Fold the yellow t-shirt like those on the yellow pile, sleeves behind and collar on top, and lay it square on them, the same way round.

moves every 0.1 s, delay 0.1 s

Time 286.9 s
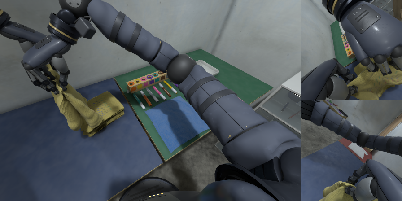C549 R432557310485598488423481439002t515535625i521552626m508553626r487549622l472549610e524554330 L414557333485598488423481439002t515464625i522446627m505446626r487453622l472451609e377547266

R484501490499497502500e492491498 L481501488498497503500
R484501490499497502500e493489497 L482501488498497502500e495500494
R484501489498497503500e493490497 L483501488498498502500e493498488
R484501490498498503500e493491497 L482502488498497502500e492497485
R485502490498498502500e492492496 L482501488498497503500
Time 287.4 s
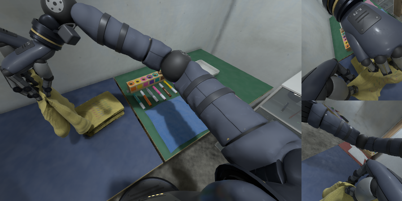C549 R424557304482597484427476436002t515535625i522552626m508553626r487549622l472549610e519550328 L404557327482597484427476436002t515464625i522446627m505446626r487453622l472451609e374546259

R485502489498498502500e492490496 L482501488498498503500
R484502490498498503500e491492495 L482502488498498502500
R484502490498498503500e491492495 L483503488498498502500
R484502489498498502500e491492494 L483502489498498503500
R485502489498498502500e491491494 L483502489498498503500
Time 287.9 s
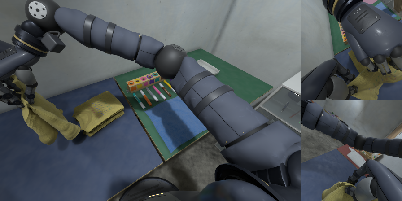C549 R415558299479596480431471434002t515536625i522552626m508553626r487549622l472549610e514546325 L394558320479596480431471434002t515464625i522446627m505446626r487453622l472451609e370547252

R486504490498499502500e491496494 L484504489497499502500
R491501494e496497497 L490502493
R497501498499500501500e497500499
L501499500
hold
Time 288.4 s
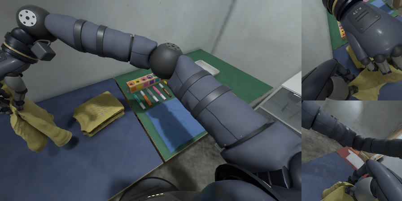C549 R410559295477595477432467434002t515536625i522552626m508553627r487549622l472549610e511542323 L389559316477595477432468434002t515464625i522446627m505446626r487453622l472451609e368546249

hold
hold
hold
hold
hold
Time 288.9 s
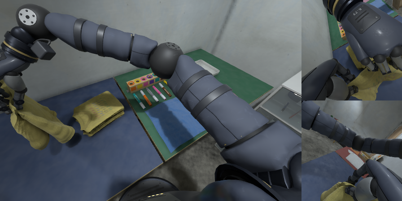C549 R410559295477594477432467434002t515536625i522552626m508553627r487549622l472549610e511543323 L389559316477595477432468434002t515464625i522446627m505446626r487453622l472451609e369546249

hold
hold
hold
hold
hold
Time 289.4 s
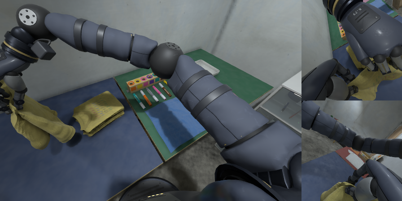C549 R410559295477594477432467434002t515536625i522552626m508553627r487549622l472549610e511543323 L389559316477595477432468434002t515464625i522446627m505446626r487453622l472451609e369546249

hold
hold
hold
hold
hold
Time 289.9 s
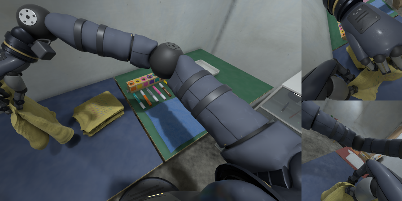C549 R410559295477594477432467434002t515536625i522552626m508553627r487549622l472549610e511543323 L389559316477595477432468434002t515464625i522446627m505446626r487453622l472451609e369546249

hold
hold
hold
hold
R502506501e503499502 L502506501500499501500
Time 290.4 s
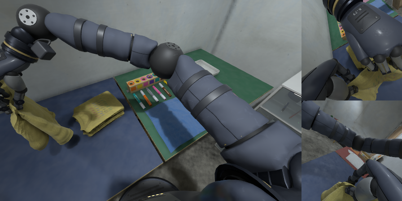C549 R410559295477594477432467434002t515536625i522552626m508553627r487549622l472549610e511543323 L389559316477595477432468434002t515464625i522446627m505446626r487453622l472451609e369546249

R503512502500500501500e506498504 L503513503
R505514504e508497505 L504516504499499501500
R505514505499500501500e509499505 L505514505
R506513506e509504505 L506512506499500501500
R507512505499500501500e507507505 L507512506
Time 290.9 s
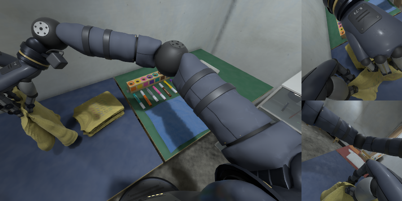C549 R411566297476594476433466434002t515536625i522552626m508553627r487549622l472549610e514542325 L391566318476594476433466434002t515464625i522446627m505446626r487453622l472451609e368549249

R507510506 L507511506499500501500
R507508507499500501500 L506508506499500502500
R508507507 L507506507
R509506508499500501500 L509505508
R510504508499499501500 L510504509499500501500
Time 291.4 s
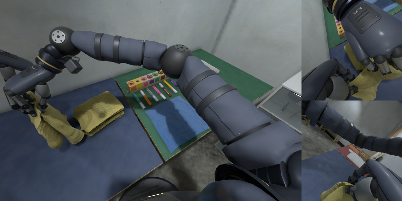C549 R415570300474593475433464435002t515536625i522552626m508553627r487549622l472549610e519546327 L394570322474593475434464434002t515464625i522446627m505446626r487453622l472451609e370550252

R510503510499499501500 L510504510
R511503511499500501500 L511504511499500502500
R512504511499500501500 L512504511
R513503511499500501500 L512503512499500501500
R513503512499500501500 L512503512499500501500
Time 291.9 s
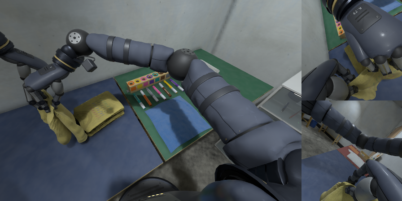C549 R421572306472592473434462435002t515536625i522552626m508553627r487549622l472549610e524550330 L400572327472592473435461435002t515464625i522446627m505446626r487453622l472451609e373550258

R512504512499500501500 L512503512499500501500
R512505512499500501500 L512504512499500501500
R512505511499500501500 L512505511
R512506511499500501500 L511506511499500501500
R511507511 L511508511
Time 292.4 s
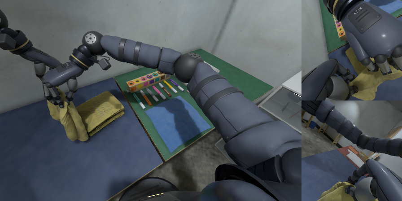C549 R427575312471591472435459436002t515536625i522553626m508553627r487549622l472549610e531554332 L406575334471591471435459436002t515464625i522446627m505446626r487453622l472451609e377550266

R511508511 L512508511500500501500
R512509511499500501500 L512509511500500501500
R512509511 L512509511499500501500
R513509512 L512510512
R512510512499500500500 L512510512
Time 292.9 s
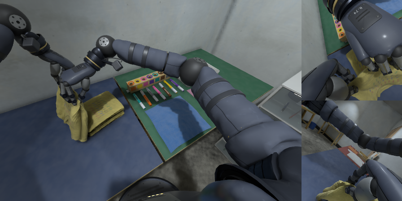C549 R433579318469591470435457437002t515536625i522553626m508553627r487549622l472549610e536558333 L412579340469590470436457437002t515464625i522446627m505446626r487453622l472451609e382552272

R512511512 L511511511500500501500
R511511510 L511510511e509499510
R507507506500500501500 L508506507500500501500
hold
hold
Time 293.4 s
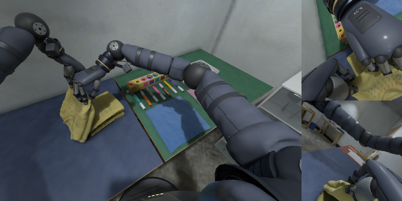C549 R438585323468590470436456437002t515536625i522553626m508553627r487549622l472549610e540563333 L417585345468590470436456437002t515464625i522446627m505446626r487453622l472451609e386553277

hold
hold
L500500500
hold
hold
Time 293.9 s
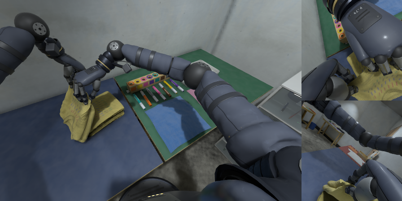C549 R438584323469590470436456437002t515536625i522553626m508553627r487549622l472549610e541563333 L417585345468590470436456437002t515464625i522446627m505446626r487453622l472451609e387553277

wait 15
R505505505 L505505504499500500500
R509511509499500501500 L509511508498500500500
R511513511 L511514510
R511513510499500501500e506505501 L511513510499500501500
R510512509 L510512508
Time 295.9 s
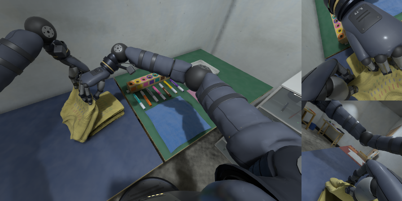C549 R441588326468589469436455437002t515536625i522553626m508553627r487549622l472549610e542566333 L420588347468589468436455437002t515464625i522446627m505446626r487453622l472451609e389554279

R509512508499500500500 L509512508
R509511508 L509512508500500501500
R509511509499500501500 L509512508
R509511509 L508511508499500501500
R508511507 L508511507
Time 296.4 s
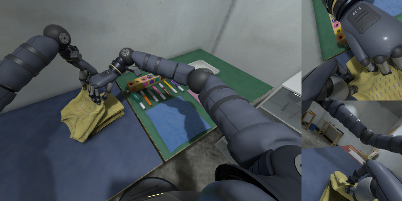C549 R446594331467589467437454438002t515536624i522553626m508553627r487549622l472549610e546569333 L425594352467589468437454438002t515464625i522446627m505446626r487453622l472451609e395556283

R507511506 L508511507
R507511507 L507511507
R507511507499500501500 L506510507500500501500
R507510506 L507510506
R507510506 L507510505
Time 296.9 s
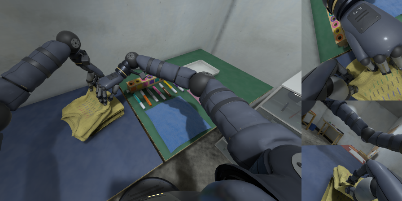C549 R450600335466588467437453439002t515536624i522553626m508553627r487549622l472549610e548572332 L429600356466588467437453438002t515464625i522446627m505446626r487453622l472451609e400559287

R506510506 L506510505
R506509505 L506509506499500501500
R506508505 L506508506
R506507506499500501500e502500500 L506507505
R506507505 L505507505
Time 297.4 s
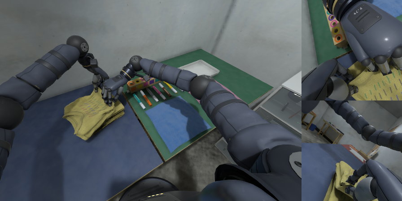C549 R453605338466588466437452439002t515536624i522553626m508553627r487549622l472549610e549575331 L432605359465587466438451439002t515464625i522446627m505446626r487453622l472451609e405560290

R505506505 L505507505
R505506505 L506506505499500501500
R505505505500500501500 L505505505
R505505504499500501500 L505504504
hold
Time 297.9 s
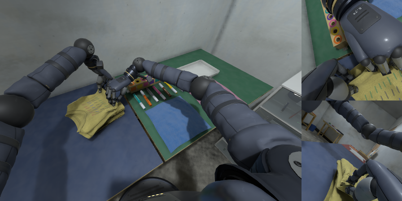C549 R456609341465587466438451439002t515536624i522553626m508553627r487549622l472549610e550576331 L435609362465587465438450439002t515464625i522446627m505446626r487453622l472451609e409561292

hold
hold
hold
hold
hold
hold
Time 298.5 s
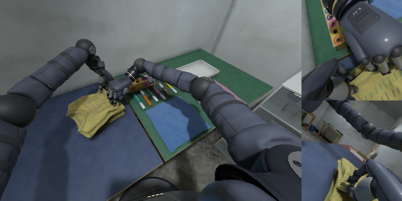C549 R456609341464587465438450440002t515536624i522553626m508553627r487549622l472549610e550576331 L435610362465587465438450439002t515464625i522446627m505446626r487453622l472451609e410561293

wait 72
R501500501 L501500501500501501500
R501501501 L501500502
R500501501501501500500 L502500503500501500500
R500501500500502500500 L502501503500502500500
R500500500500502500500
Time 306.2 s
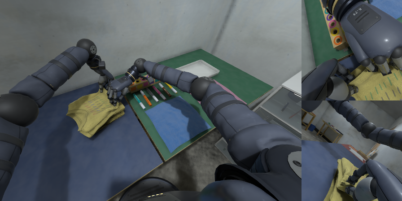C549 R456610342464587466437450440002t515536624i522553626m508553627r487549622l472549610e550576331 L436610363464587466437450440002t515464625i522446627m505446626r487453622l472451609e411561293

R501501501500502500500 L501500502500502500500
L501500502
R501501501500502501500 L502500502500502500500
R500500501500502501500 L502501502
R500500501500502500500 L502501502500502501500
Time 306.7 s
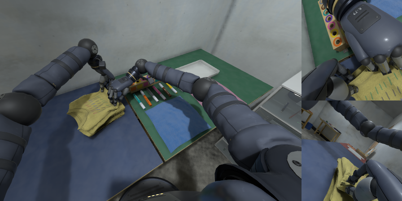C549 R457610342462587467436450442002t515536624i522553626m508553627r487549622l472549610e552577331 L437610364463587467435450442002t515464625i522446627m505446626r487453622l472451609e413561294

R500500500
hold
hold
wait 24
L500499500499500499500t505460479
Rt503528487i498484493m497492495r500504500l499506501 Lt504471486i497515493m499505496r500494501l498494501
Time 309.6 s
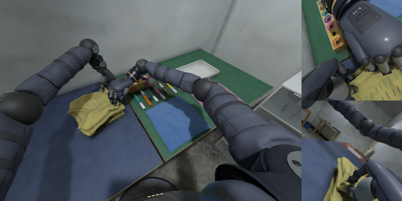C549 R456610342462587467435450443002t515536624i522553626m508553627r487549622l472549610e552577331 L437610365462586467435450443002t515464625i522446627m505446626r487453622l472451609e414561294

Rt501504497i499504499m497508498r499516501l498518501 L500499500500499499500t501495496i499496498m499490499r499484501l498486501
Rt500485500i499518500m497519499r499524500l499526500 Lt500515499i499481499m499479500r500477500l499474500
Rt500480501i499522499m498521499r501519500l500519500 Lt501521500i501481499m500482500r500479499l501479500
R500500500500500499500t500477501i500522498r502508499l501510499 L500499500t501523501i500480499m500485500r501487499l501487499
R500499500t500490500i500510499r502506499l502506499 Lt500511501i500491500m500495500r501492499l502493499
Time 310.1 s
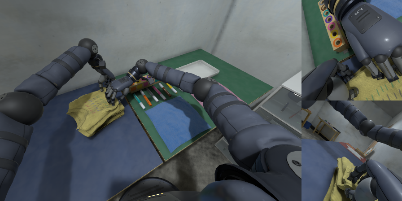C549 R456610342462587467435450443026t515527624i521567626m505569626r486570623l471572610e553577331 L437610365463587467434450443028t515473624i521431626m504429625r487432622l471429610e414561294

Rt500498500i500502500 L500499500501500499500t500502500i500498500
L500499500
R500498500501500499500i500498500 L500498500
R500497500m500499500l500501500 L501497500501500499500t500499500
R501496501501500499500 L501496501
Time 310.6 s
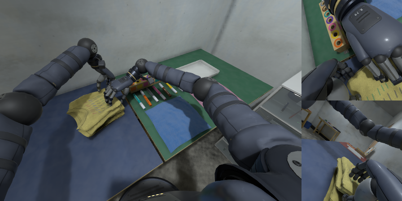C549 R456610342463587468434451443044t515517625i521576626m504576625r488576622l473578609e552577331 L437609365464587467434451443044t515483624i521424625m504424625r488424621l473422609e414561294

R502494502501500499500 L501495501501500499500
R503492503502500498500 L503493502501501498500
R503492502502500498500 L503492502502500498500
R502492501502500498500 L502491502502500498500
R501491501502500497500 L501490501502500497500e495493499
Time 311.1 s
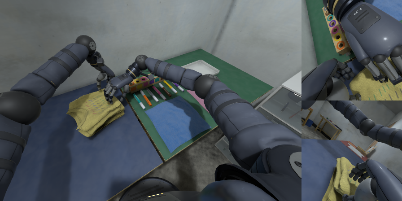C549 R457607343466589470433455441043t515517625i521576625m504575625r488576622l472578609e553574332 L438607366466589470433455442043t515482624i521424625m504424625r488424621l473422609e413560294

R501490501502500497500 L501490500502500497500
R501490500503500497500 L501490500503500497500
R501490499503500497500 L501490500503500497500
R501488499503500497500 L501489499503500497500
R501488499503500496500e501484503 L501488499503500496500
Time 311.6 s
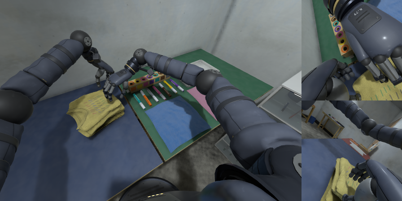C549 R458602344470592474431461440043t515518625i521576625m504575625r488576622l472578609e553569333 L439601366471592474430461440043t515482624i521424625m504424625r488424621l473422609e410558293

R501487499504500496500 L500487499504500495500
R501487499504500496500 L500486499504500495500
R500486498504500495500 L500486498504500496500
R500485498504500495500 L501486498504500495500
R500484497504500495500 L501485497504500495500
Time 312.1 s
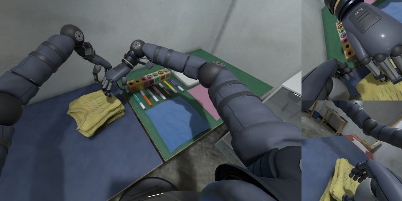C549 R459595344478596481428471437043t515518625i521576625m504575625r488576622l472578609e554562334 L439595366478596481428471437043t515482624i521424625m504424625r488424621l473422609e404557290

R501485497504500495500 L500485497504500495500
R501490498503500497500 L500490499
L500497500
L501500500500500500500
hold
